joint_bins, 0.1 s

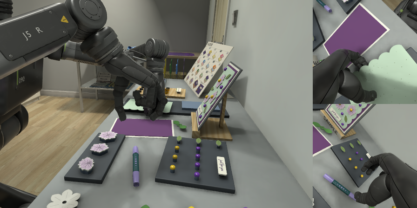R joints 87 72 -57 127 74 -82 44, 455 -279 143, -1 0 -100, 99 15 -1, 50, tips 15 14 124, 24 79 125, 6 79 125, -10 40 66, -22 39 60. L joints 83 24 -65 87 83 -97 -43, 508 87 31, 9 39 -92, 21 89 40, 61, tips 15 -8 125, 24 -84 126, 6 -84 126, -9 -40 66, -21 -39 60. Torso joints 181. Base. Camera 452 -743 325, 9 94 -32, 100 -8 3

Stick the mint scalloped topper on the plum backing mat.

128 128 128 128 128 128 128 133 128 128 128 128 128 128 128 128 128 128 128 128 128 128 128 130 125 125 127 125 126 130 155 128 130 128 128 127 128 128 129 128 128 128 128 128 128 128 128 128 128 128
